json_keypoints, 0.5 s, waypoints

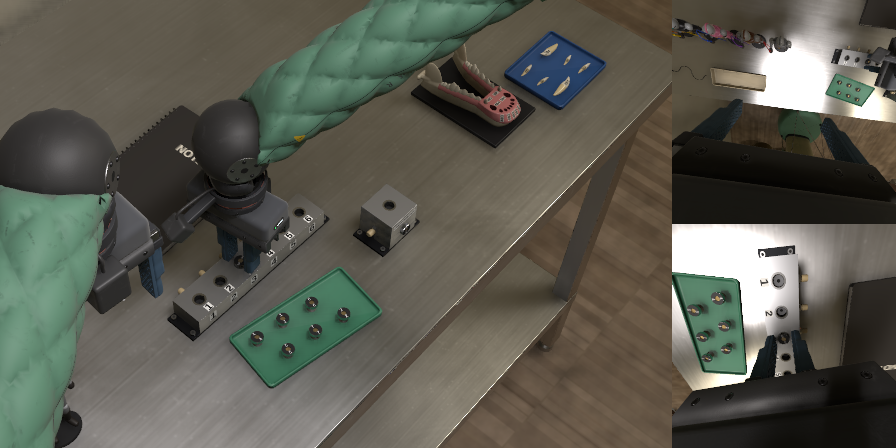R 757 92 45, 0 0 -100, 97 22 0, 22. L 646 345 306, 0 0 -100, 0 -100 0, 110. Camera 152 577 1147, 41 -44 -80, -70 -72 4
{"right": {"points": [757.0, 92.7, 164.9, 736.5, 87.6, 44.9, 777.1, 96.9, 44.8]}, "left": {"points": [646.4, 345.3, 425.6, 646.1, 280.2, 305.6, 646.0, 410.2, 305.5]}}

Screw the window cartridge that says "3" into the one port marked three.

{"right": {"points": [756.9, 93.1, 171.6, 752.0, 79.5, 51.6, 761.5, 106.6, 51.6]}, "left": {"points": [645.8, 345.5, 425.9, 645.5, 280.3, 306.0, 645.5, 410.3, 305.8]}}
